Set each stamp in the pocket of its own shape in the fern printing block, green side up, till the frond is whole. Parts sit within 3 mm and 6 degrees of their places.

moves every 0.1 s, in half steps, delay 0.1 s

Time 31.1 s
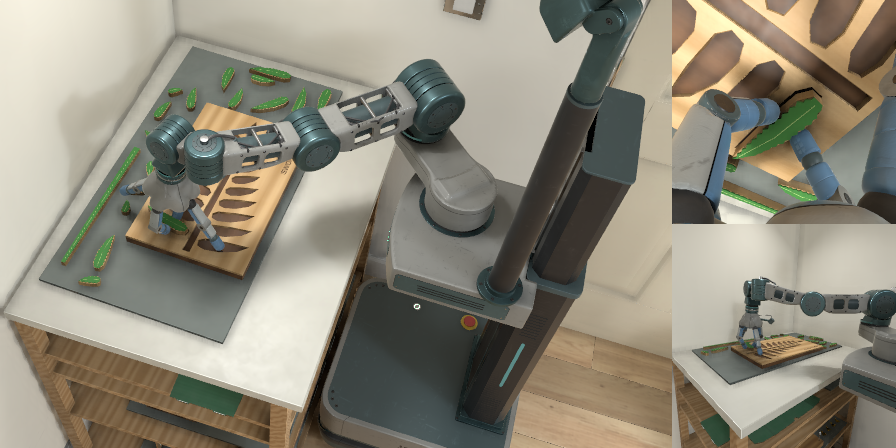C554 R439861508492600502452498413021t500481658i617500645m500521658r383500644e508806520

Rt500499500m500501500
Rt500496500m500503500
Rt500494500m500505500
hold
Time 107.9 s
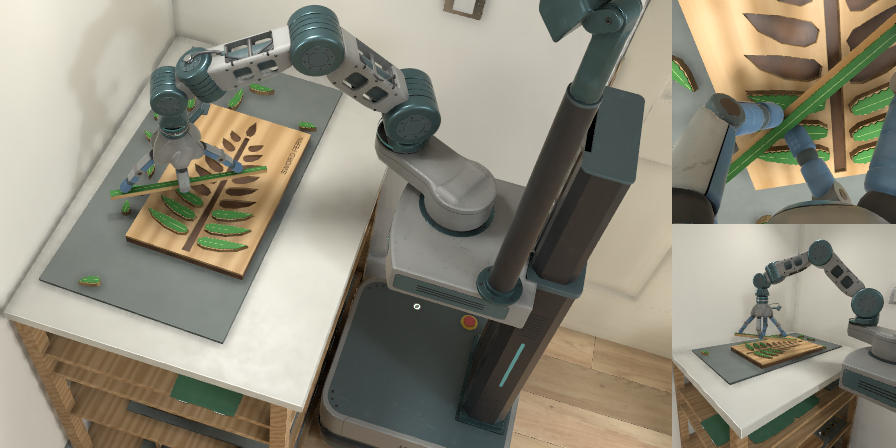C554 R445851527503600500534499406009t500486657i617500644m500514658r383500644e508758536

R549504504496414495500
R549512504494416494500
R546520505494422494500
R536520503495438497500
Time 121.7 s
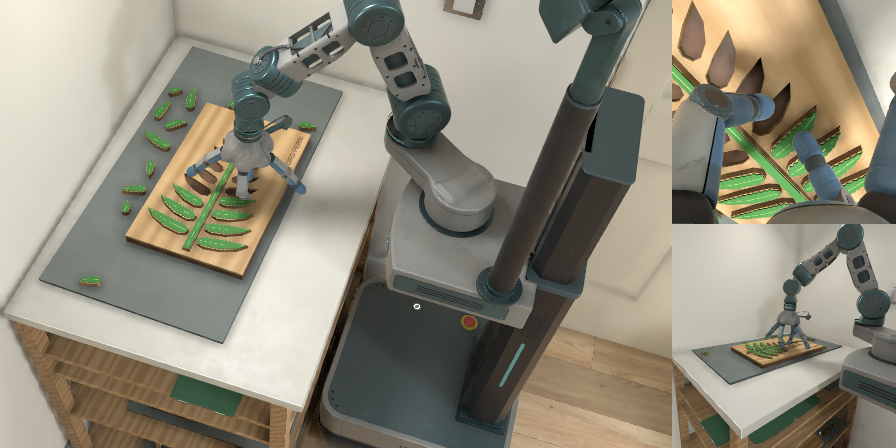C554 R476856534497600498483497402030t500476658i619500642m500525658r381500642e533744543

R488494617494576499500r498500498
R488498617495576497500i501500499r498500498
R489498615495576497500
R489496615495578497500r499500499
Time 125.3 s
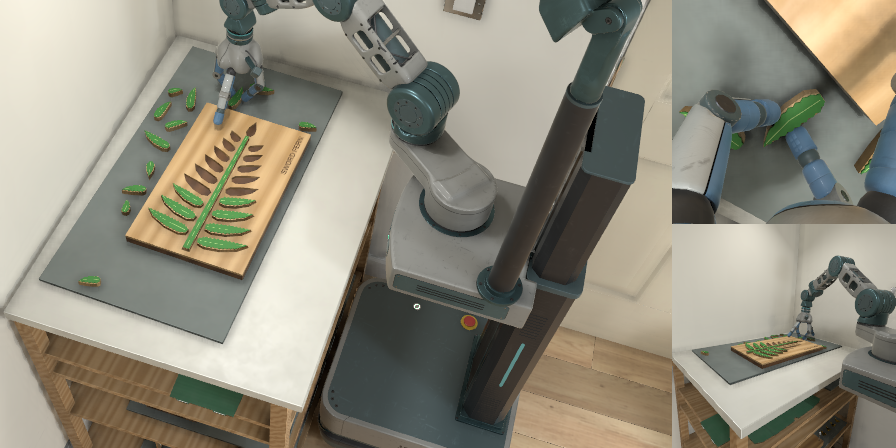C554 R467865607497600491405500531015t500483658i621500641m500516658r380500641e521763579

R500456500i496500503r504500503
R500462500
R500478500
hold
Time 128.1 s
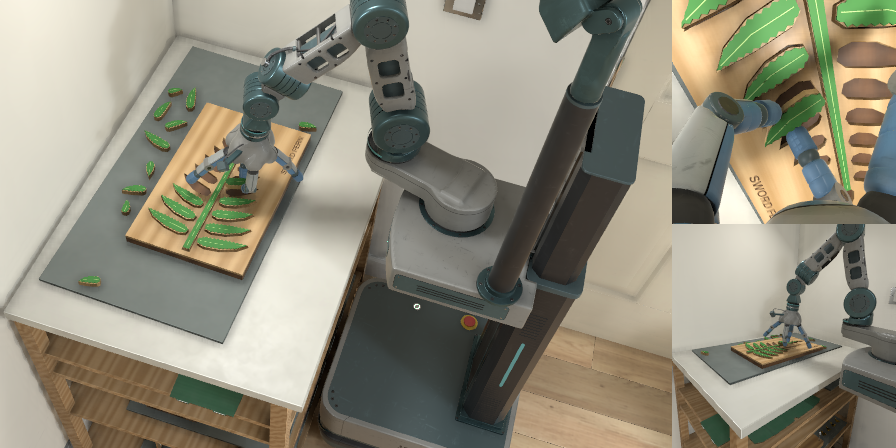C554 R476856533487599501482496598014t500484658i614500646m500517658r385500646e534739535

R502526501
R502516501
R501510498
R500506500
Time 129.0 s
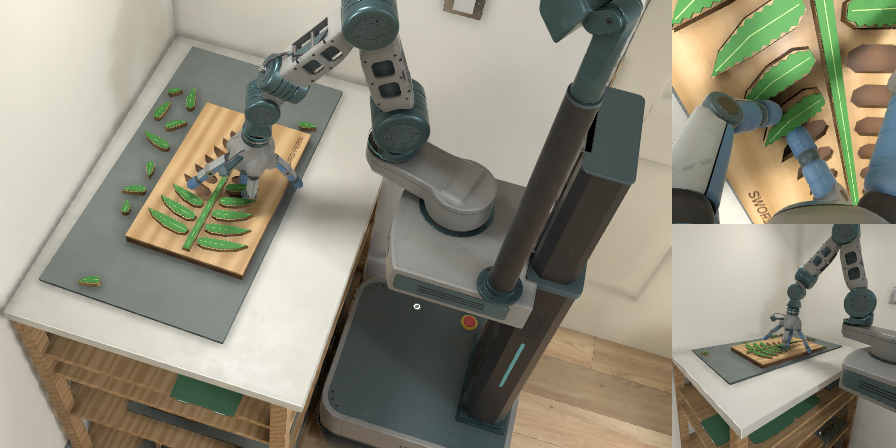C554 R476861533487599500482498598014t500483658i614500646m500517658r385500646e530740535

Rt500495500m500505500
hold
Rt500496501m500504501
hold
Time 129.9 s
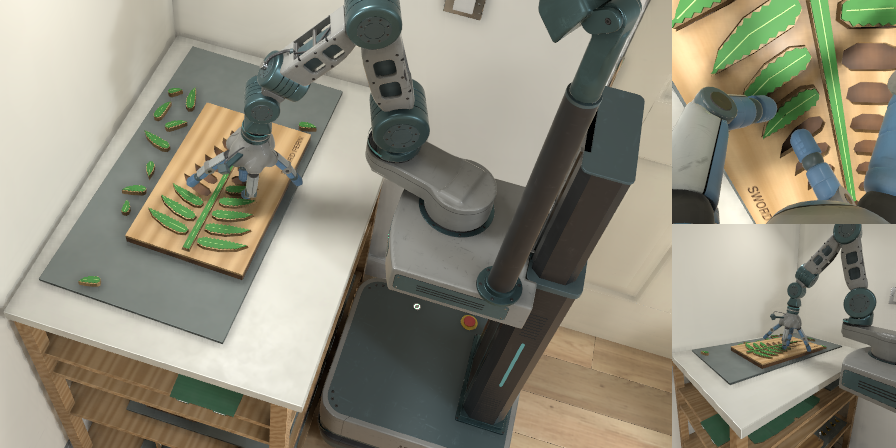C554 R476858533486599500482498598026t500477659i614500646m500522658r385500646e533739535

R507490589498514496500i507500495r493500495
R512492615499518495500i506500494r494500494
R513494625499520495500t500501500i505500496m500499500r495500496
R512498627499520495500i503500497r497500497
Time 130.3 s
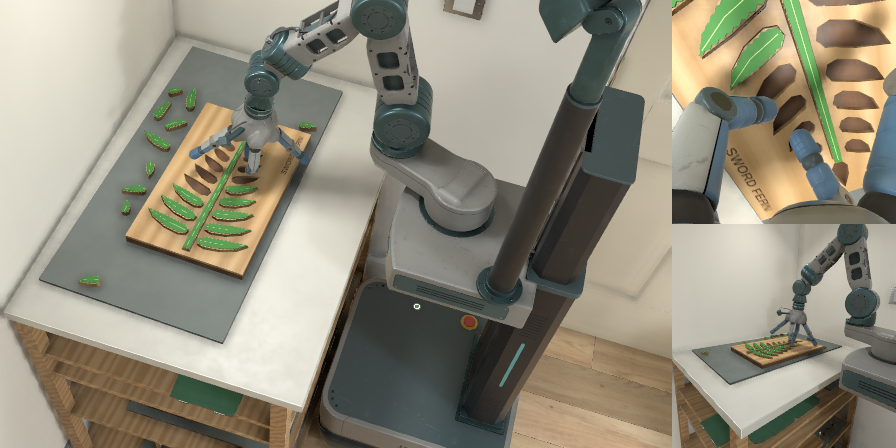C554 R478855550489599500491499600023t500479658i620500641m500521657r379500641e535739543

R512500627500520493500i502500498r498500498
R514498628500522493500
R512498627500522493500
R512498627499520495500
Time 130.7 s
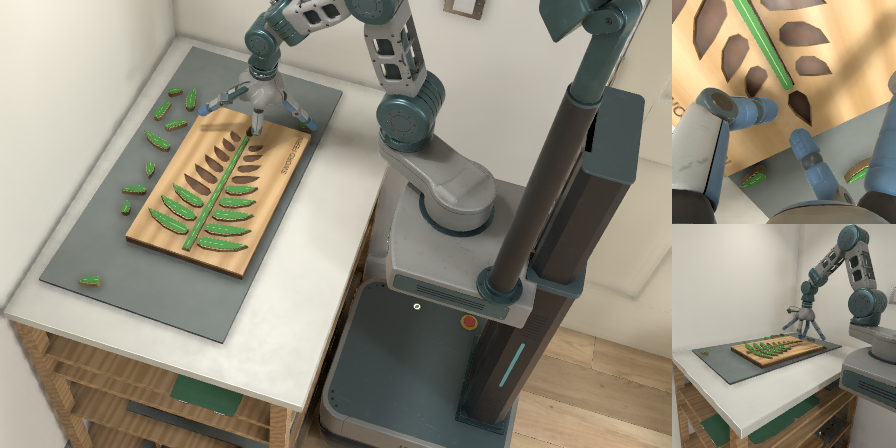C554 R481855577494600500506500600022t500480658i623500639m500520658r377500639e534742555

R513502622499520495500
R513506613500518496500
R510506588502514497500
R506506560502510497500
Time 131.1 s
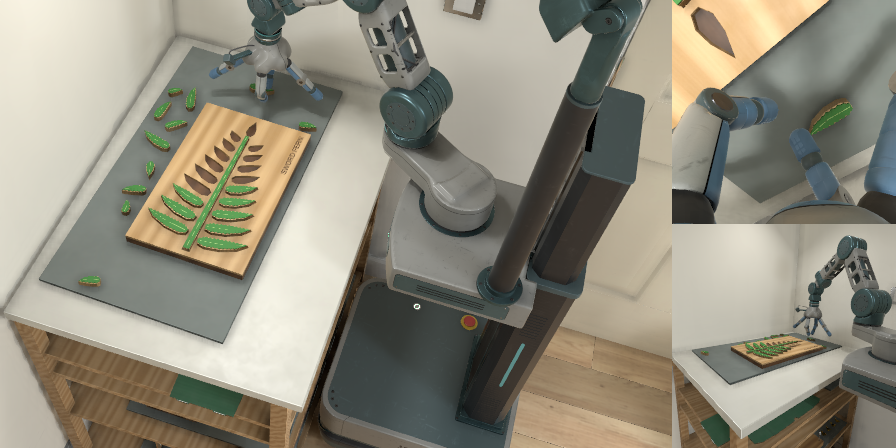C554 R484855603498600499520501598022t500480658i624500639m500520658r376500639e531748568

R503502530
hold
hold
R498500499
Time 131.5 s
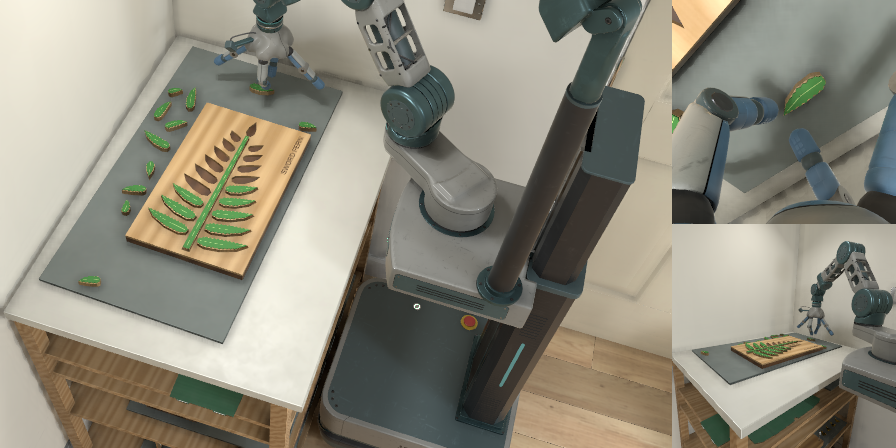C554 R485856611500600500525500597022t500480658i624500639m500520658r376500639e530750573

R497504501
R496520507
R495536511
R497542510
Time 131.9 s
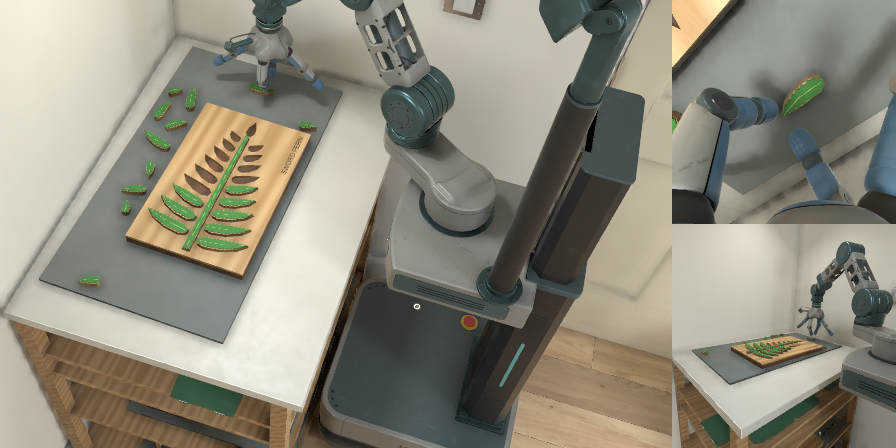C554 R484858612500600500525500597022t500480658i624500639m500520658r376500638e529751573

R498540503
R500530500
R500520500e501508510
hold
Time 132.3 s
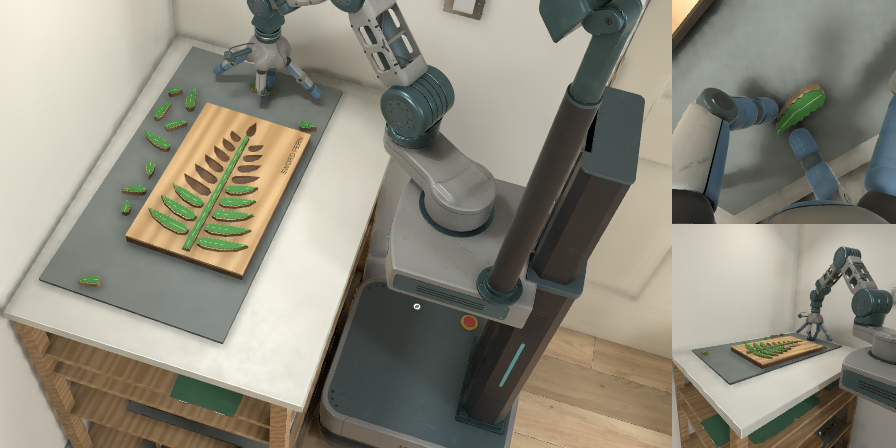C554 R484866613500600500525500597022t500480658i624500639m500520658r376500638e526755576

hold
hold
R501500498t500506500m500495500
hold
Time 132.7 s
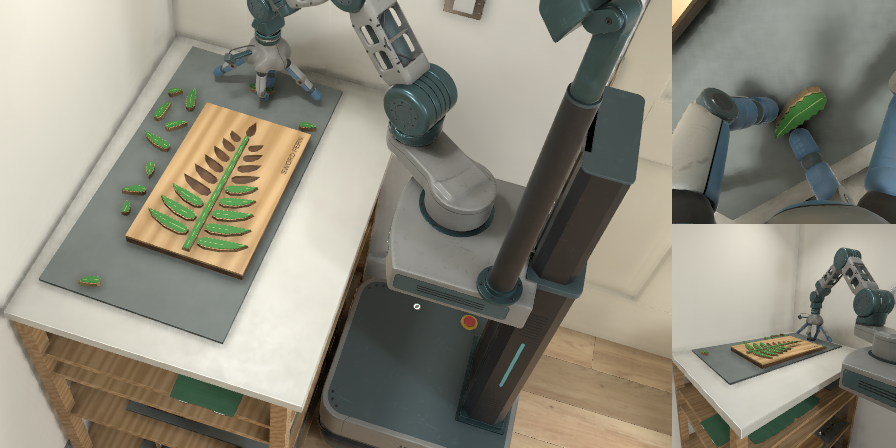C554 R484867613500600500525500597022t500480658i624500639m500520658r376500638e527756577

Rt500506500m500495500
Rt500506500m500495500
R500498500t500502499m500498499
R500492500t500503498i499500501m500495497r501500501
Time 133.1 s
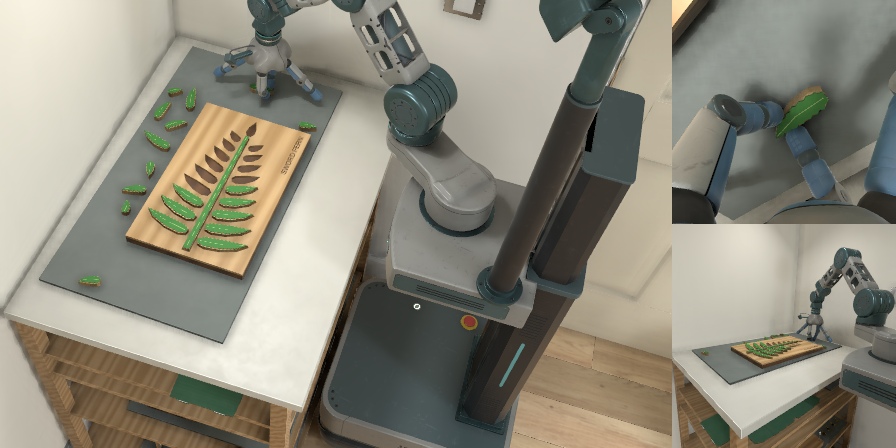C554 R484867613500600500525500597011t500486658i624500639m500516658r376500638e527756577

R500482500i497500503r503500503
R500468500t500504498i496500503m500493497r504500503
R500458500i497500503m500494498r504500503
R500456500i497500503r503500503
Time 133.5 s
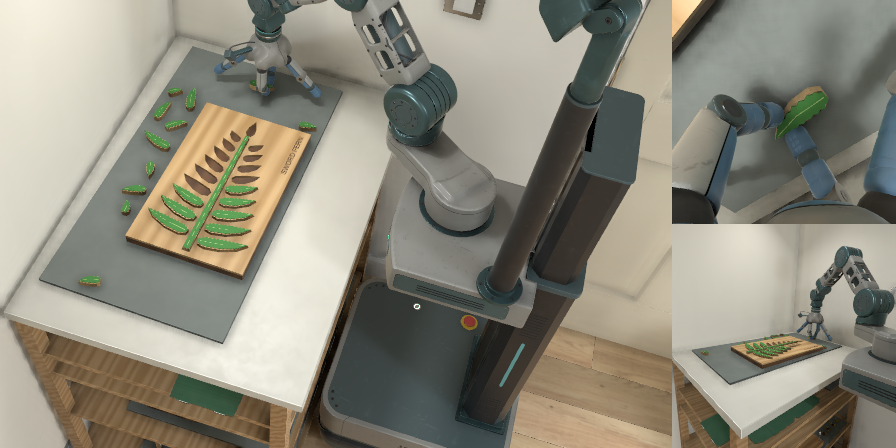C554 R484863613500600500525500597010t500487658i621500641m500515658r379500641e528754576

R500464500i495500504r505500504
R500478500i498500502r505500504
Rr502500502
Ri499500500r502500501
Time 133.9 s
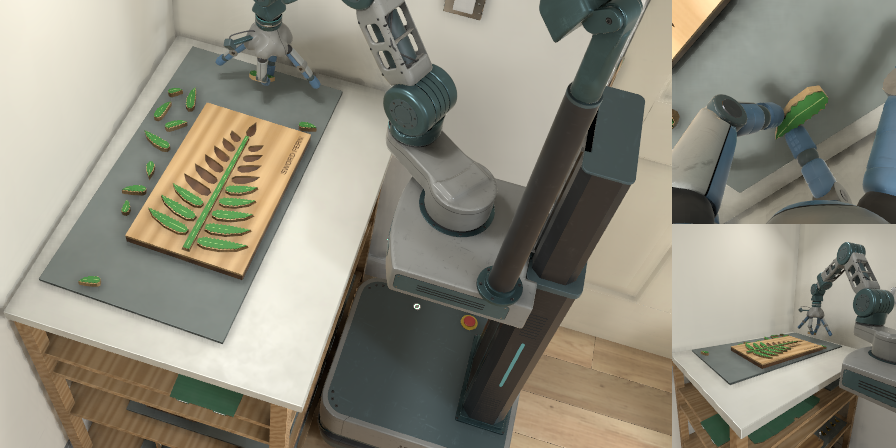C554 R484856613500600500525500597010t500487658i617500644m500515658r384500645e531751574

Ri501500499r501500500
R499500497i499500500
R497496477500496500500i497500502r501500500
R497494451502492501500
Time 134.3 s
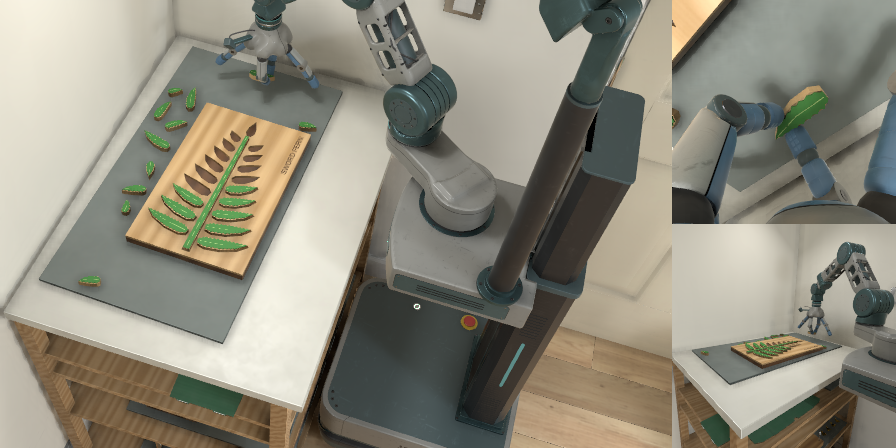C554 R484855613500600500525500597010t500487658i617500644m500515658r386500646e531751574

R496492418502488501500
R494494394502484501500
R493496384502482501500
R493498384502480501500
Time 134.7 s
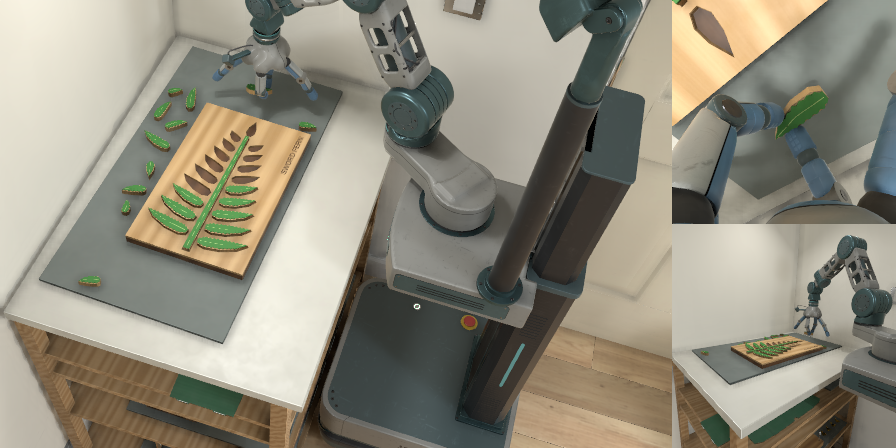C554 R483854597499600501516499599010t500487658i614500646m500515658r387500646e532746565

R493500384501480498500
R492500383501482498500
R492500383502482501500
R493502384502482501500
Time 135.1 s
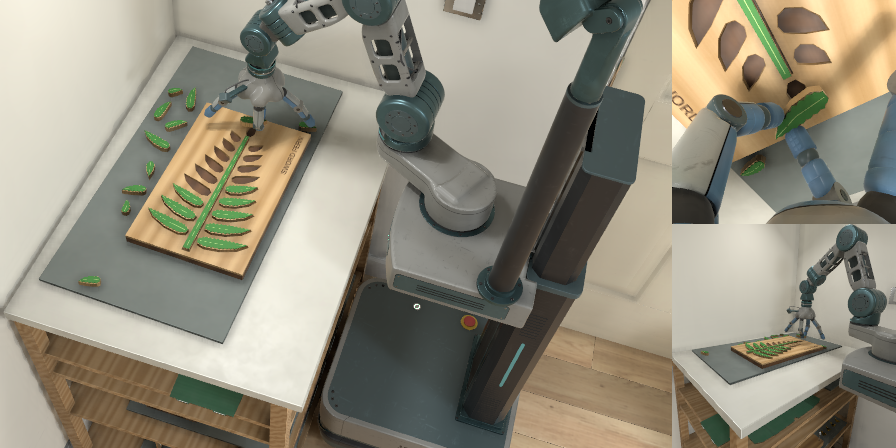C554 R481854572499600503503497600010t500487658i614500646m500515658r387500646e533741551

R495504389500482500500e500494453
R493506395500482500500e497498458
R496506418500486500500e495498466
R496506444500492500500e493500477
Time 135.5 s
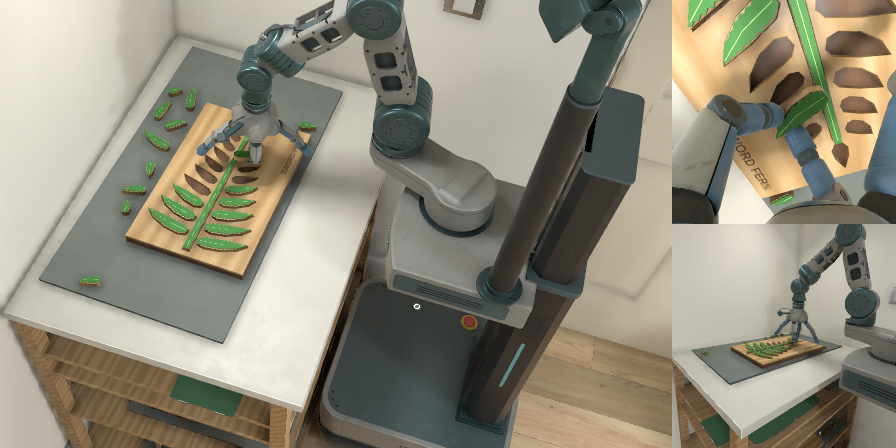C554 R480855549497600504489496599010t500487658i614500646m500515658r387500646e533740540

R498504473500496500500
hold
hold
hold
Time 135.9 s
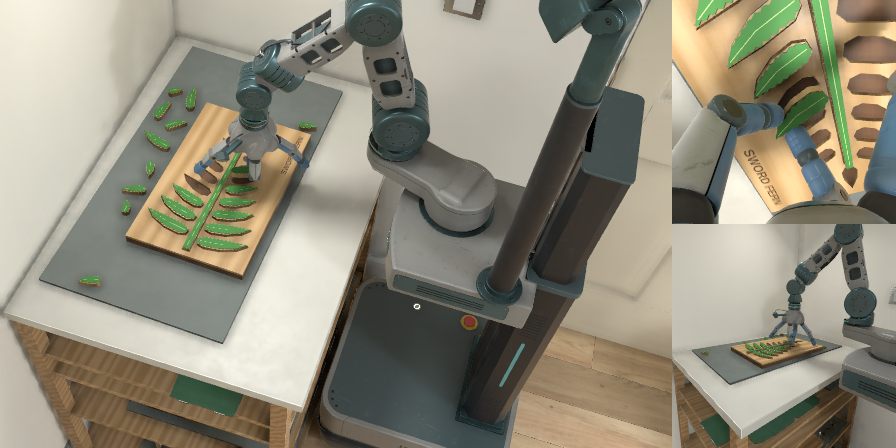C554 R479856541497600504485495599010t500487658i614500646m500515658r387500646e532740537

R502514501
R502526501497498501500
R500524500
R500514500
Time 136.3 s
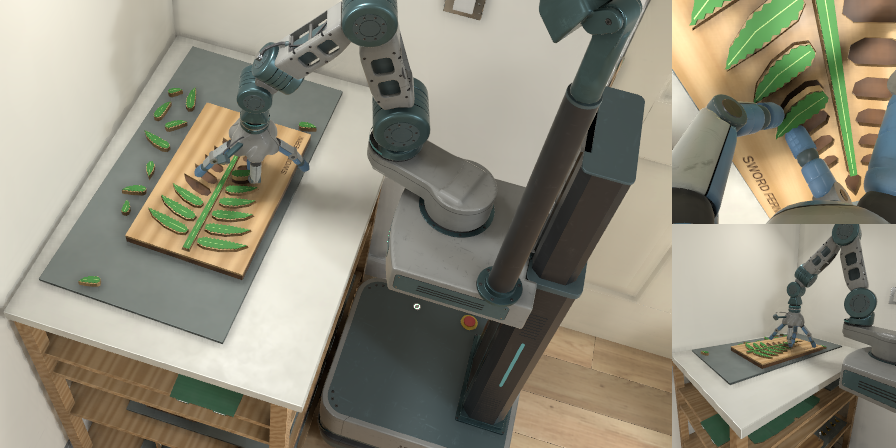C554 R480860541497600503485496599010t500487658i614500646m500515658r387500646e530741538

R500508500
R500508500
hold
Rt500502500m500495498
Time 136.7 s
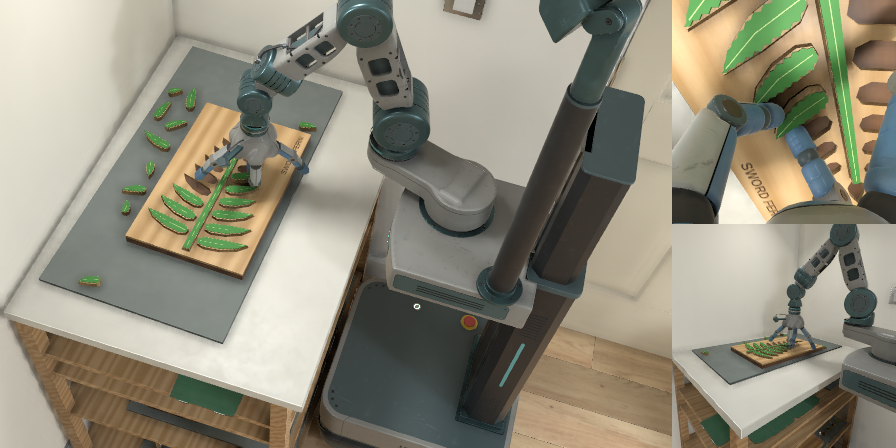C554 R479861541497600503484497599009t500487657i614500646m500515658r387500646e529741538

R501502503t500501500m500498499
Rt500498500m500501500
Rt500496500m500503500
Rt500496500m500503499
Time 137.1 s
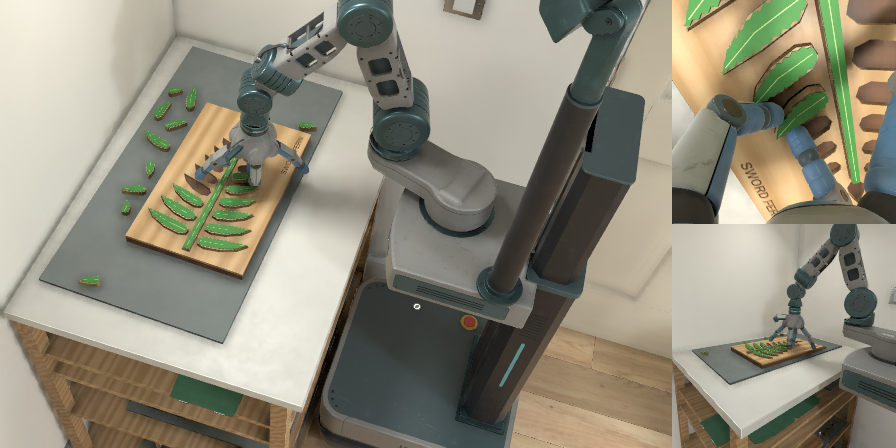C554 R479861541497600503484497599011t500486657i614500646m500517658r387500646e529741538

hold
Rt500497501m500502500
Rt500497501m500500501
R500500500
R500488500t500496501
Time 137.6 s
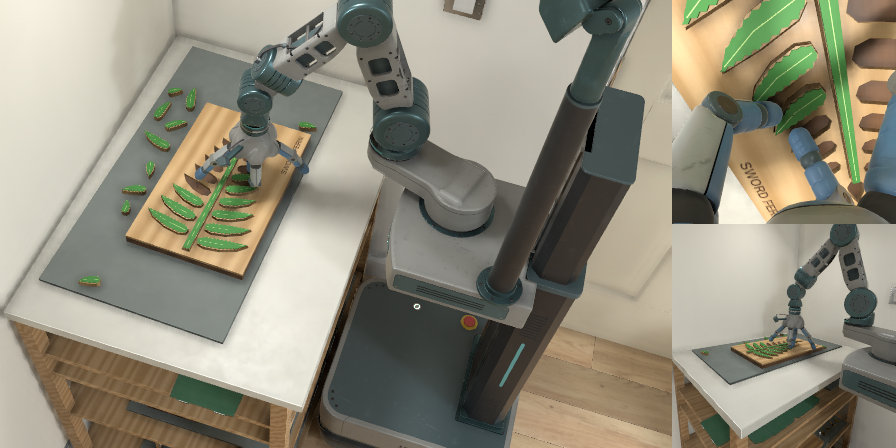C554 R480861542497600503485496599016t500484657i614500646m500519658r387500646e529741538

R498478499500498500500t500491501i502500498m500505499r497500498
R485476493499488497500t500482500i506500495m500517499r494500496
R466482486499476495500t500476500i508500494m500528499r494500496
R442486476497460489500t500473500i506500496m500534499r494500496
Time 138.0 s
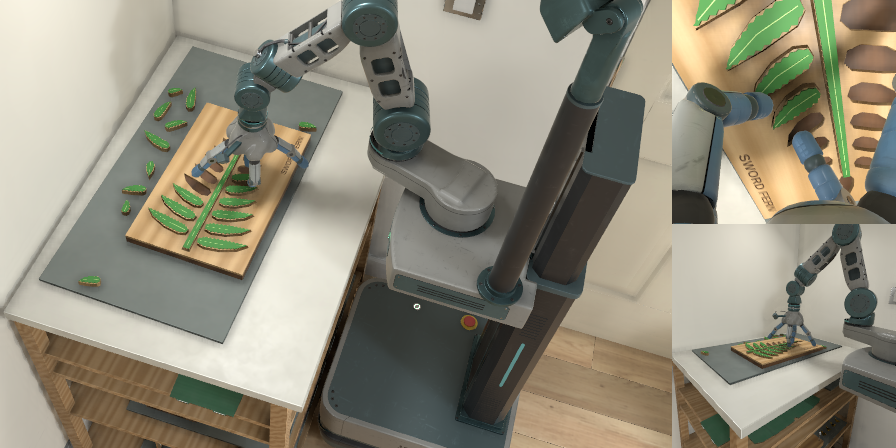C554 R478857541498600503479497598041t500469658i617500643m500529658r383500644e530740538

R427486470494448487500t500464500i505500496m500537500r495500496
R420488466492442486500t500461499m500538499r496500497
R420488466489442487500t500464499m500536499
R418490465488442488500t500478499m500524499
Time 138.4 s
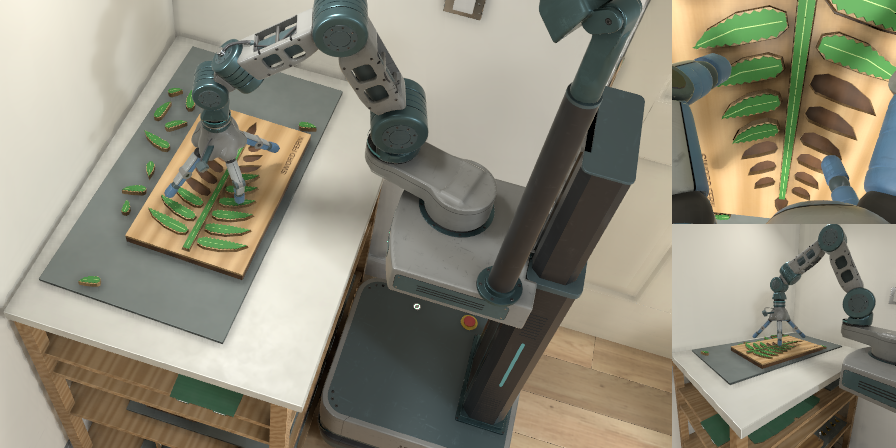C554 R463854534507600499444505582131t500424658i623500639m500574658r377500639e518745535

R419490467486442489500t500490499m500513499r499500499
R422492467485444491500
R427496470486450492500t500499500
R443500475489462495500
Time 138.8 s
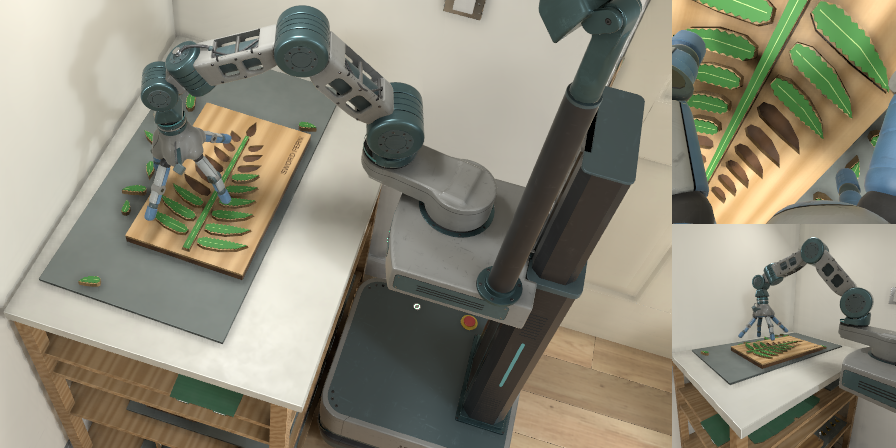C554 R446852527517598494416518551160t500408657i624500639m500592657r376500638e502756533

R461504483490474497500
R481502493496486500500
hold
hold
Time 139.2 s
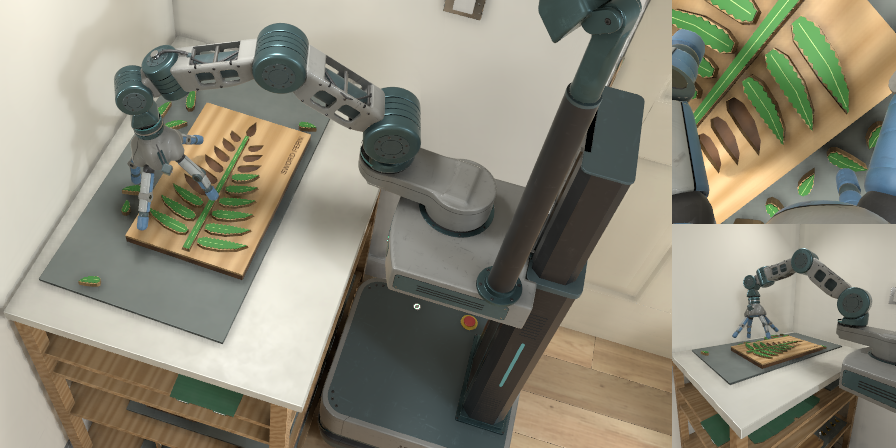C554 R439852524521597492409523535160t500407657i624500639m500593657r376500638e493766531

hold
R505512484
R510524471
R509534477
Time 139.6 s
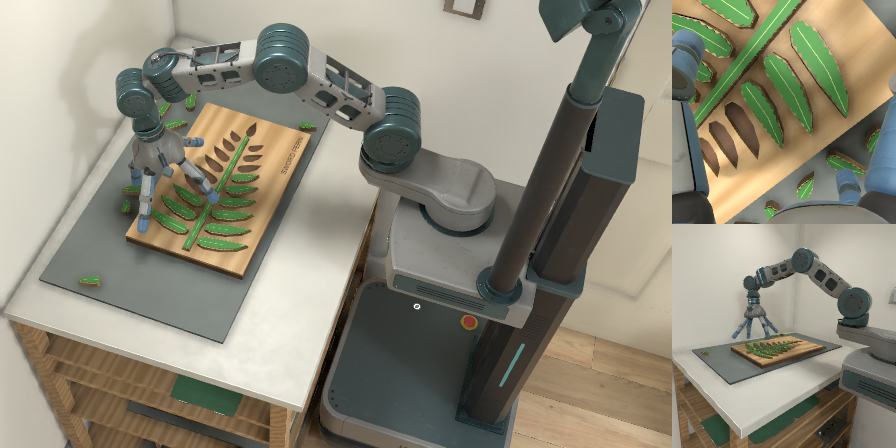C554 R440854522521597492409522535160t500407657i624500639m500593657r376500638e494765531

R504538493
R499534502
R499524502
R501512510
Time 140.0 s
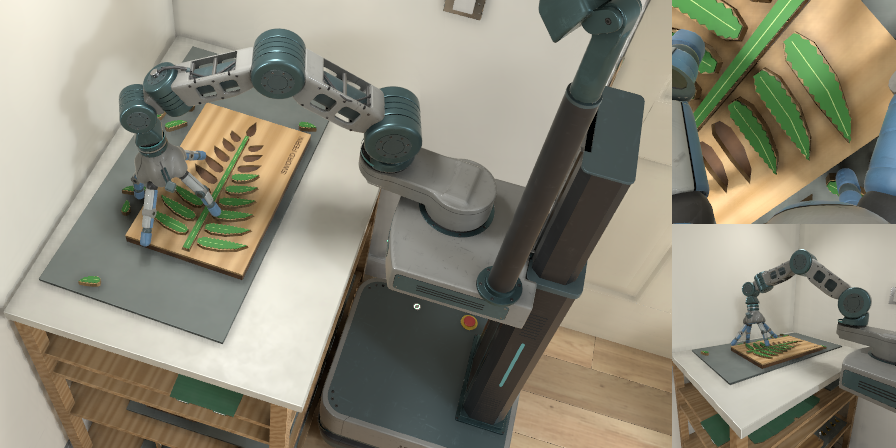C554 R441861520521597492409522535160t500407657i624500639m500593657r376500638e492767529

R502504520
R500500531
R500498535
R500500535
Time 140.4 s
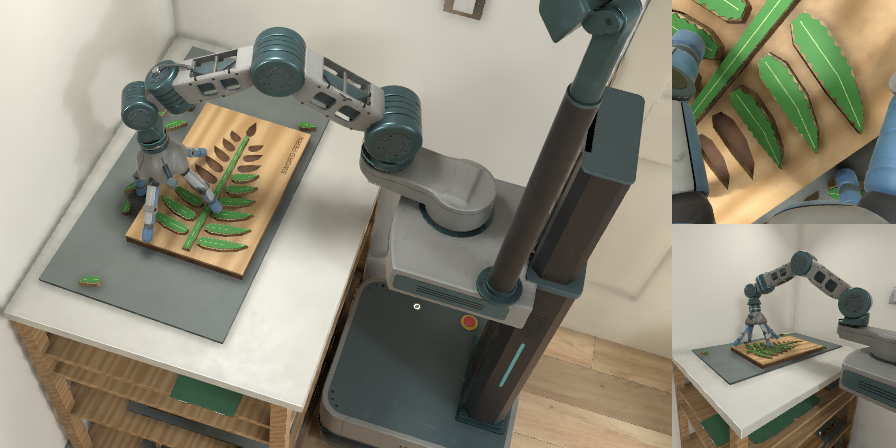C554 R441862525521598492409522535160t500407657i624500639m500593657r376500638e492768531

R500500528
R499498513
R499494502
R499484497
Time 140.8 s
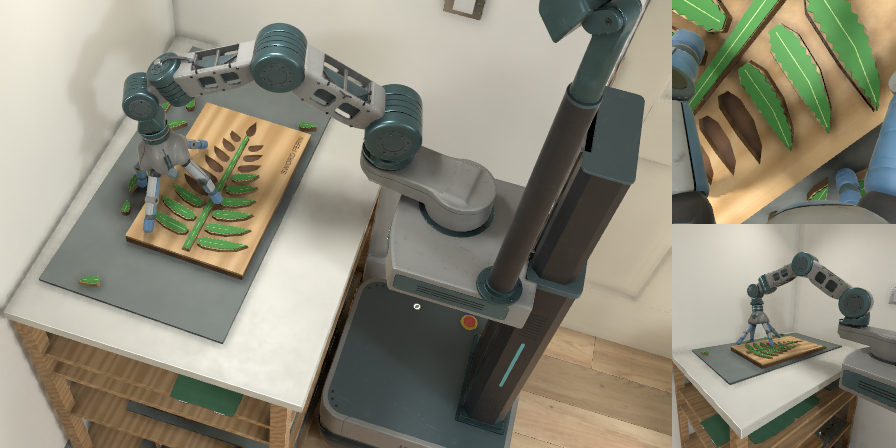C554 R441862529521598492409522535160t500407657i624500639m500593657r376500638e493768534

R501472498
R501462498
R497458501t500506500m500493500
R484470504501502503500t500512500m500487500
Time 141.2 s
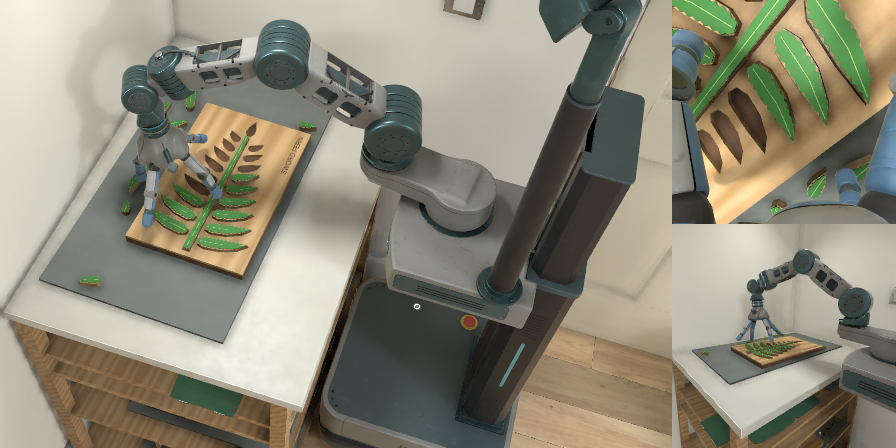C554 R441856529520598492409522535160t500408657i624500639m500592657r376500638e494766534

R465488507503504507500t500512500m500488500
R442502511506504513500t500511500m500488500
R423508514507504519500t500511500m500488500
R420510517509506520500t500511500m500488500
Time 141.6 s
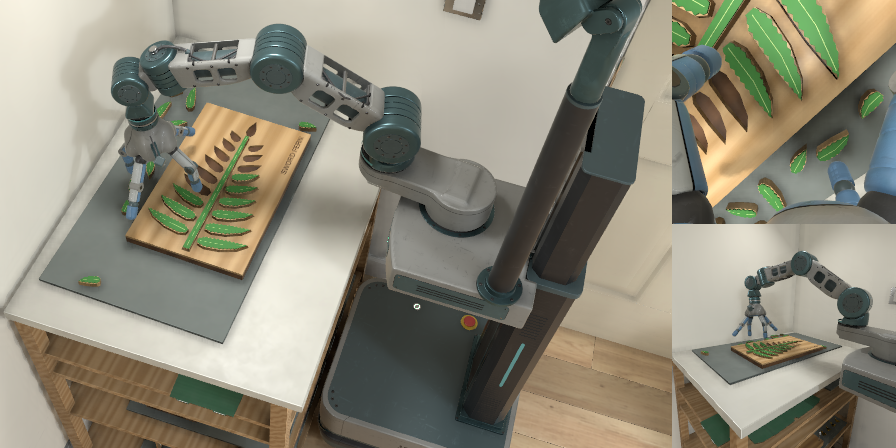C554 R431853531514599495409515538134t500423658i624500639m500577658r376500638e492768533

R422510516509506520500t500511500m500488500
R439512512507504516500t500511500m500488500
R460512508504504512500t500511500m500488500
R479506504t500511500m500488500
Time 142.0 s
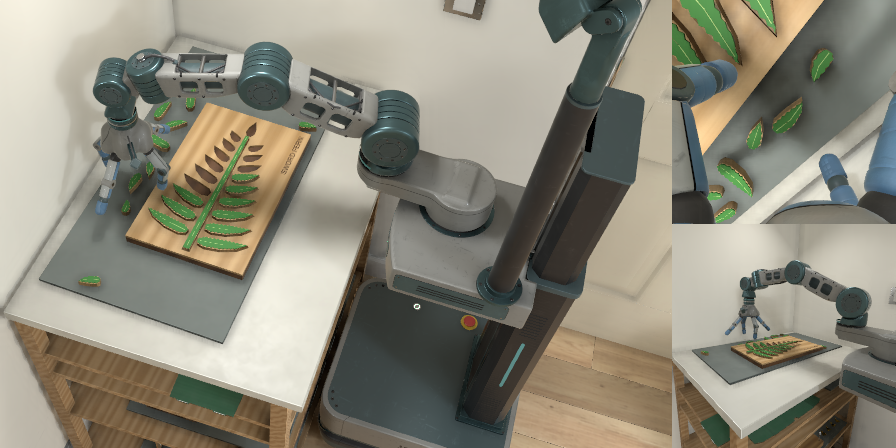C554 R417856534503600499409503542105t500438658i624500639m500562658r376500638e487777531

R492502502502500504500t500512500m500488500
Rt500512500m500488500
R500500500t500512500m500488500
Rt500513500m500488500
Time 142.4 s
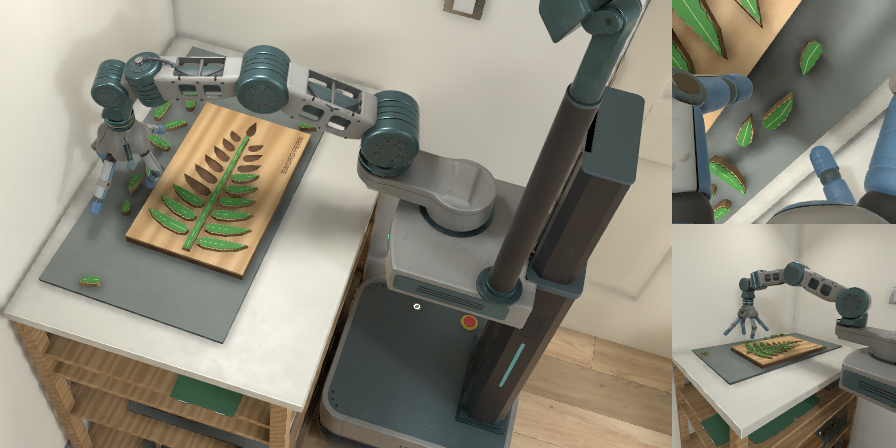C554 R415856535500600500409500542076t500453658i624500639m500548658r376500638e486778530

Rt500513500m500487500
Rt500513500m500487500
Rt500513500m500487500
Rm500487500
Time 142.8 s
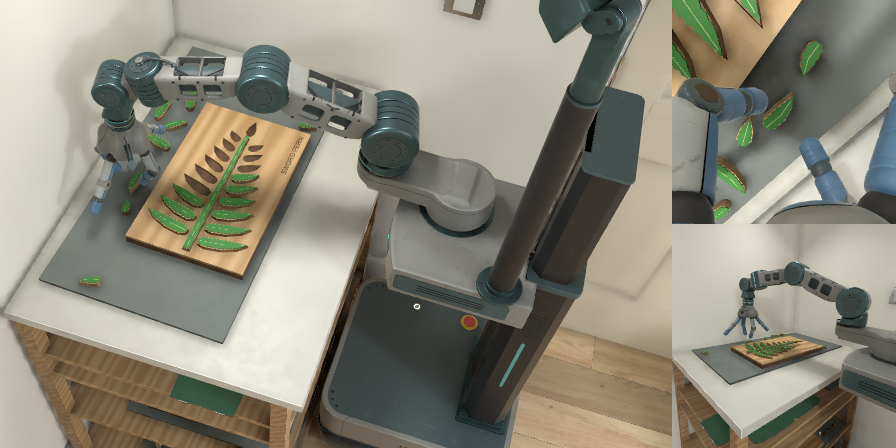C554 R415856535500600500409500542044t500470658i624500639m500532658r376500638e486778530

Rt500506500m500494500
Rt500504500m500494500
Rt500506498i499500500m500492497r501500501
R497506501500490500500t500501500i500500499m500498500r500500499
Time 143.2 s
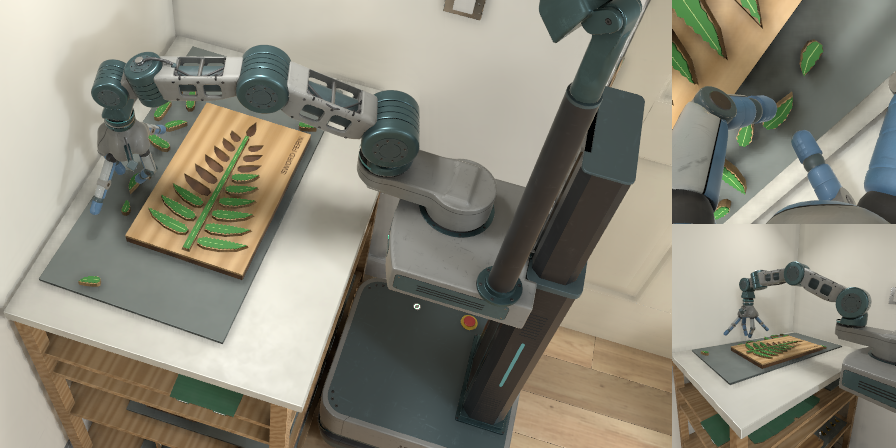C554 R415856535500600500409500542025t500479658i624500639m500522658r376500638e486778530

R496514502500482500500t500499500i501500499
R495516501500480500500m500502501r499500499
R495516501500482500500
R497532501
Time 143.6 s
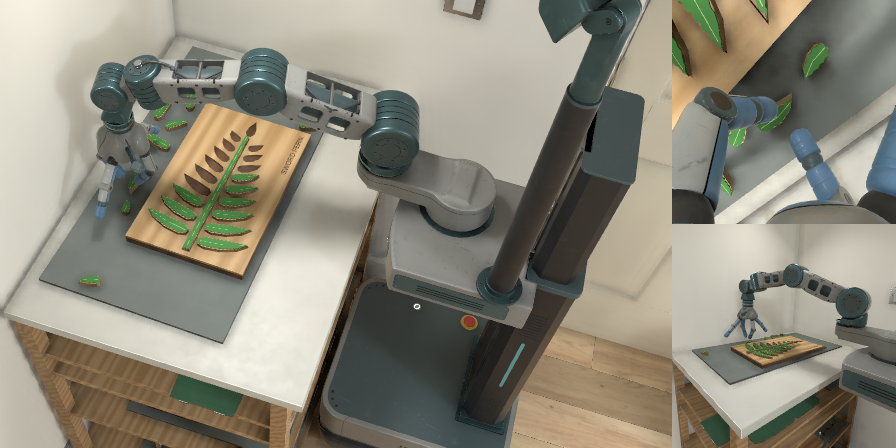C554 R414859535500600500405500531023t500479658i624500638m500521658r376500638e485780530

R499546502500496500500
R502538501
R500520500
R500508500
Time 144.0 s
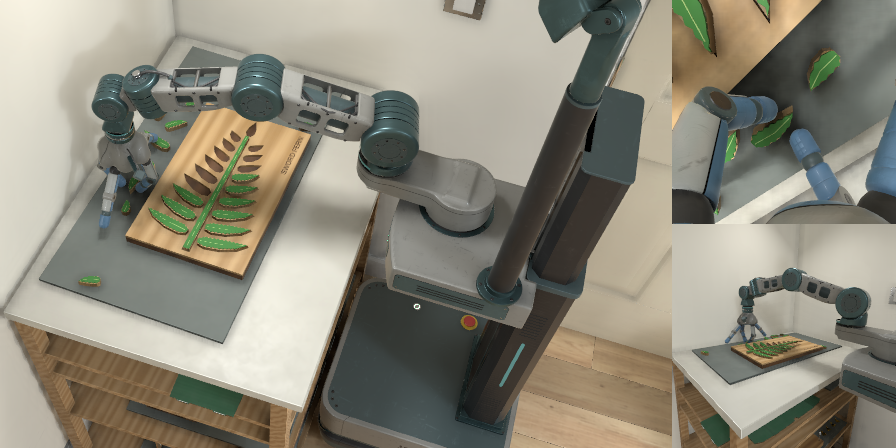C554 R414866535500600500404500528023t500479658i624500638m500521658r376500638e484784530

hold
hold
Rt500505500m500495500
hold
Rt500505500m500495500
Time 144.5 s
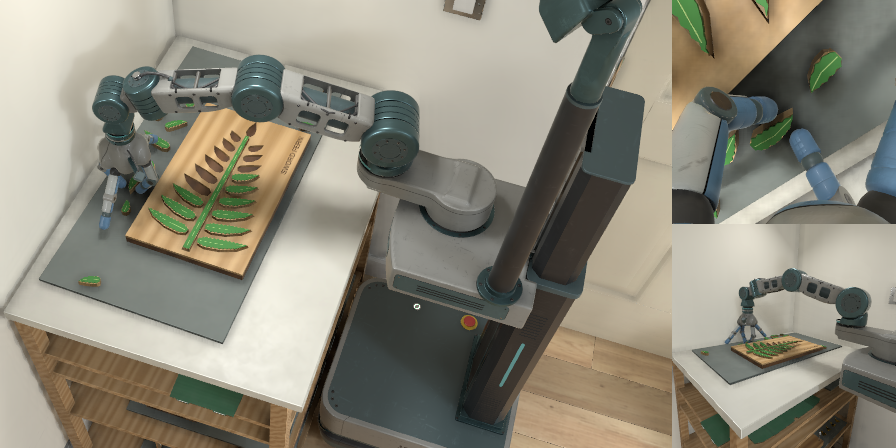C554 R414867535500600500404500528021t500480658i624500638m500520658r376500638e484784530

Rt500505500m500494500
Rt500505500m500495500
Rt500501500m500499500
Rt500502498i497500503m500495497r503500503
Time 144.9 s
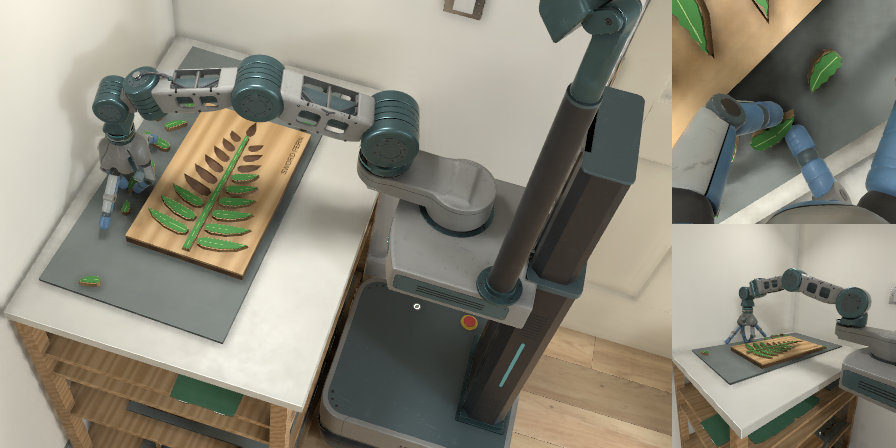C554 R414867535500600500404500528010t500486658i624500638m500515658r376500638e484784530

Ri494500505r506500505
Rt500505498i494500505m500494497r506500505
R500492500i495500504m500495498r505500504
R500480500t500504499i495500504r505500504
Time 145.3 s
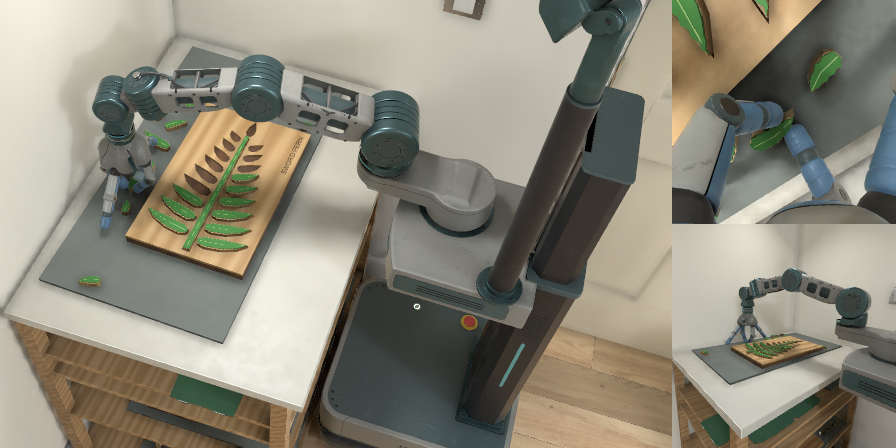C554 R414867535500600500404500528009t500486657i619500642m500514658r381500642e484784530

R500466500e509490505
R501458498
R500456500
R501462498
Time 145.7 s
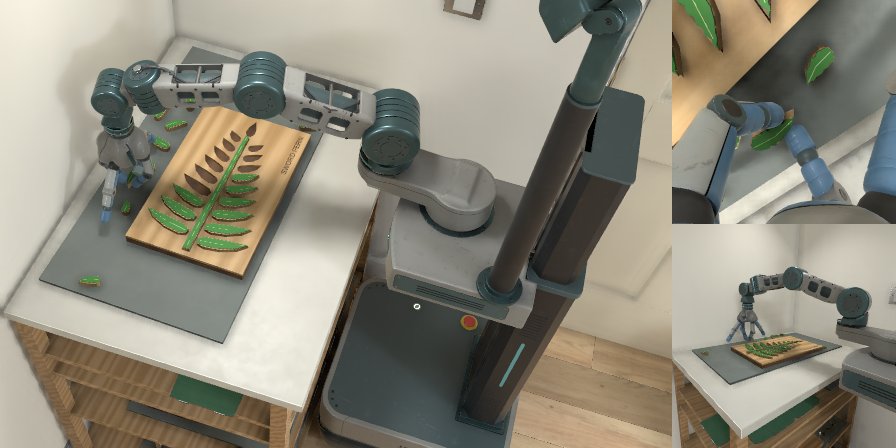C554 R414861535500600500404500528009t500486658i615500646m500515658r385500646e485782531

R501478498
hold
hold
hold
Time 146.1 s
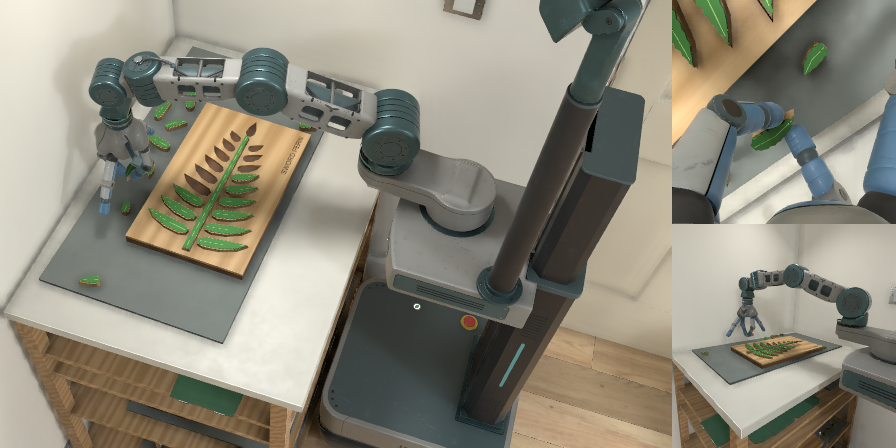C554 R414855535500600500404500528009t500486658i615500646m500515658r385500646e485780531

R520494505500484500500
R540488510499464502500
R565484516499442502500
R582486519500424500500
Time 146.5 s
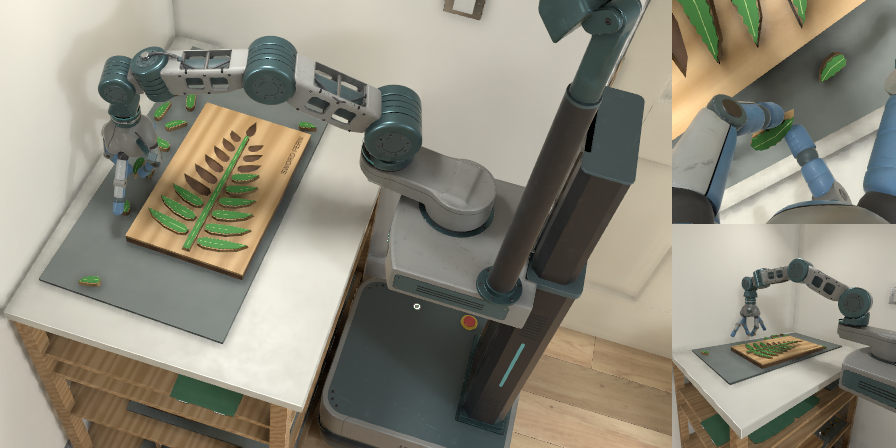C554 R420854536499600500401499511009t500486658i615500646m500515658r386500646e489774533

R591490520500416500500
R594496522500416500500
R594500522501416498500
R593500521501416498500
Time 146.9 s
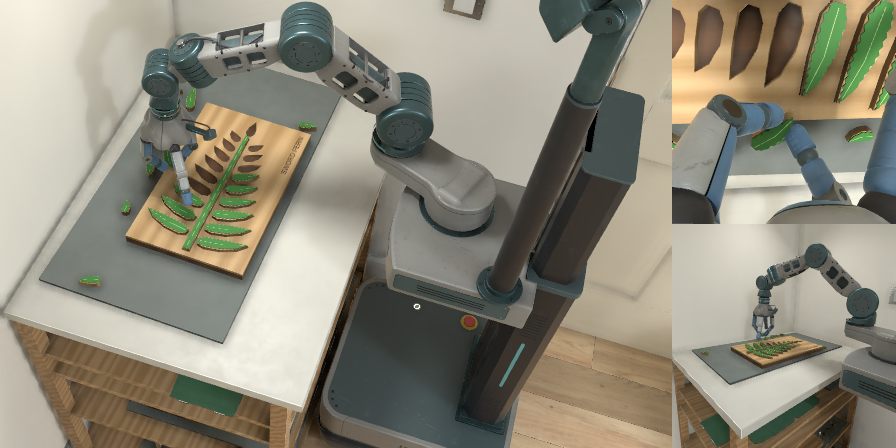C554 R439853541498600500412498452009t500486658i615500646m500515658r386500646e504760539

R593498521501414498500
R593500521501414498500
R593500521501416498500
R591502520501416498500
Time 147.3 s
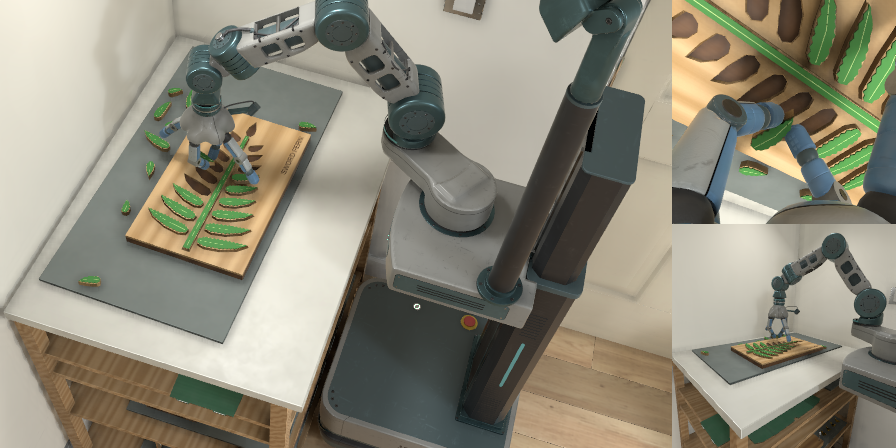C554 R461853545498600500465499406009t500486658i615500646m500515658r386500646e523749546

R588506521500418500500e569480525
R582512519500424500500e563486524
R565514516501442498500
R543512510501460498500
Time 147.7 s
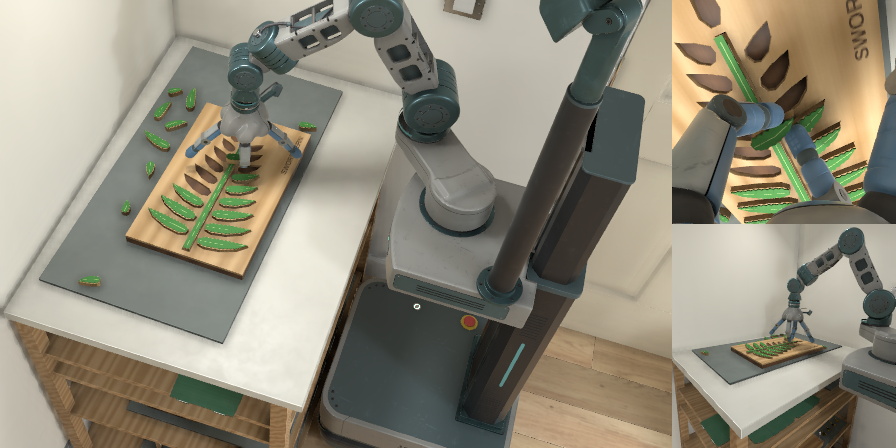C554 R476854549497600499514500401009t500486658i615500646m500515658r386500646e534746550

R521508504501480498500
hold
hold
hold
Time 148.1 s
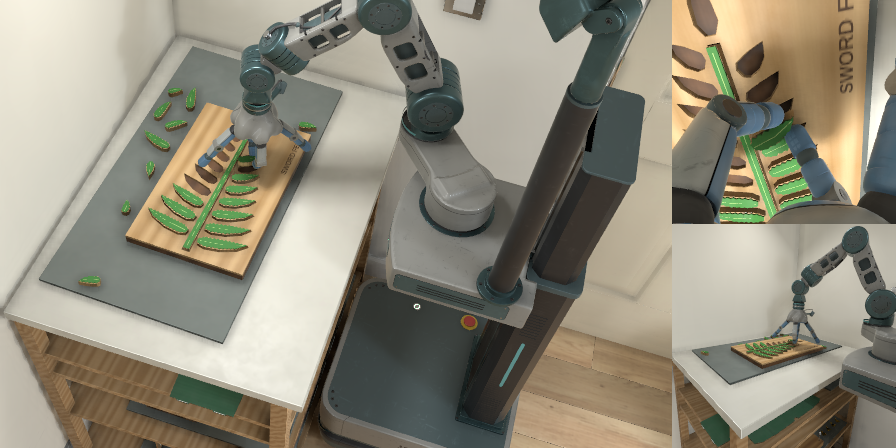C554 R480856550498600500527500404009t500486658i615500646m500515658r386500646e537745551

hold
R500512500
R500524500499500502500
R500524500
